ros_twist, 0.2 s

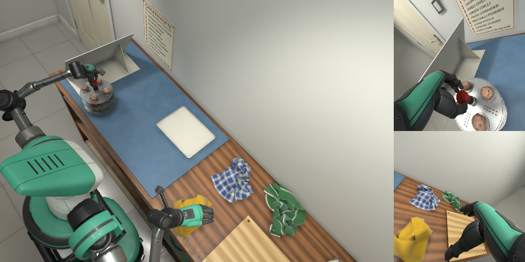R 379 -387 304, 21 -11 -97, 88 -41 24, 96, tips 15 -12 123, 21 106 124, 4 106 125, -13 107 122, -28 104 102. L 439 488 221, 2 0 -100, -63 -78 -1, 33, tips 15 -23 125, 24 -71 125, 6 -71 125, -10 -40 66, -22 -39 60. Base. Camera 116 -484 1354, 42 31 -85, 74 -66 13

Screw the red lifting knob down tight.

right_twist: {linear: {x: 0.000, y: 0.000, z: 0.000}, angular: {x: 0.00, y: 0.00, z: 0.00}}
right_gripper: {position: 0.096}
right_thumb: {thumb_x: 0.000, thumb_y: 0.000, thumb_z: 0.000}
right_index: {index_x: 0.000, index_y: 0.000, index_z: 0.000}
right_middle: {middle_x: 0.000, middle_y: 0.000, middle_z: 0.000}
right_ring: {ring_x: 0.000, ring_y: 0.000, ring_z: 0.000}
right_little: {little_x: 0.000, little_y: 0.000, little_z: 0.000}
left_twist: {linear: {x: 0.000, y: 0.000, z: 0.000}, angular: {x: 0.00, y: 0.01, z: -0.03}}
left_gripper: {position: 0.026}
left_thumb: {thumb_x: 0.000, thumb_y: -0.005, thumb_z: 0.000}
left_index: {index_x: 0.000, index_y: 0.006, index_z: 0.000}
left_middle: {middle_x: 0.000, middle_y: 0.006, middle_z: 0.000}
left_ring: {ring_x: 0.000, ring_y: 0.000, ring_z: 0.000}
left_little: {little_x: 0.000, little_y: 0.000, little_z: 0.000}
cmd_vel: {linear: {x: 0.000, y: 0.000}, angular: {z: 0.00}}
